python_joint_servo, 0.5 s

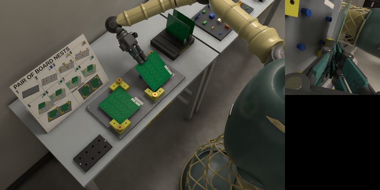R joints 88 41 75 79 -37 -108 -30, 682 -205 110, -82 30 -48, -45 17 88, 1. Torso joints 705. Base. Camera 323 640 1317, 20 -46 -86, -92 -39 0
arm.servo_j([1.533, 0.710, 1.315, 1.382, -0.643, -1.877, -0.532])
arm.gripper.move(0.001)
torso.move(0.705)
base.move(0.000, 0.000, 0.000)

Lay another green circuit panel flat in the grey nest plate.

arm.servo_j([1.515, 0.697, 1.301, 1.364, -0.654, -1.863, -0.557])
arm.gripper.move(0.021)
